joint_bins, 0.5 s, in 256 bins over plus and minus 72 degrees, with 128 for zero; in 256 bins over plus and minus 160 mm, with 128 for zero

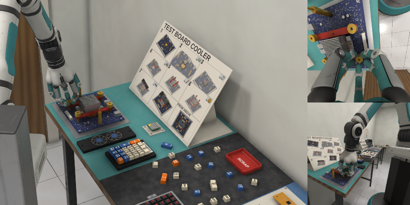R joints 5 33 109 -20 36 -44, 576 -93 58, 5 -21 -98, 57 81 -15, 27, tips 0 -21 146, 20 -6 146, 12 18 146, -13 17 146, -21 -7 146. Torso joints 708. Base. Camera -953 -409 1085, 83 1 -56, 3 -100 4

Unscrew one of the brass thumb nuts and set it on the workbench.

128 128 128 129 128 226 44 128 128 128 128 128 128 128 128 128 128 128 128 128 128 128 128 128 128 128
